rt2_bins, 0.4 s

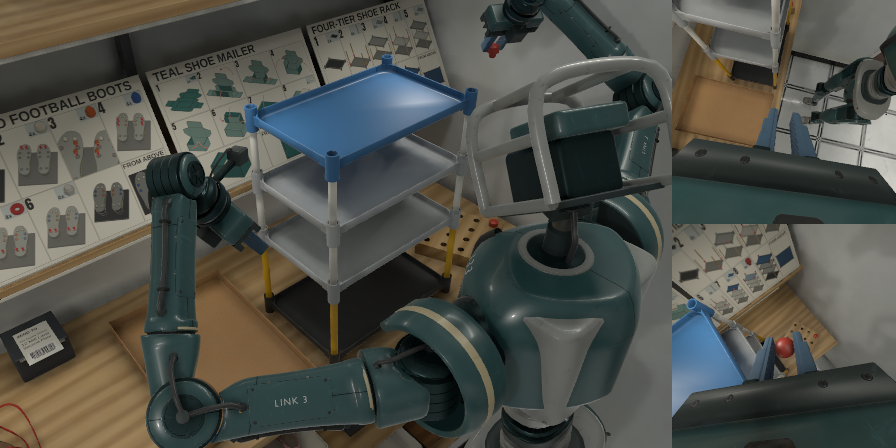R 489 -453 631, 56 -28 -78, -45 -90 0, 25. L 396 258 515, 4 -55 -83, -100 0 -4, 18. Base. Camera -271 666 1127, 60 -52 -60, -66 -75 -1

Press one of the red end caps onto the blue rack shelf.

0 103 195 125 129 127 157 255 128 128 128 128 128 128 213 128 128 128
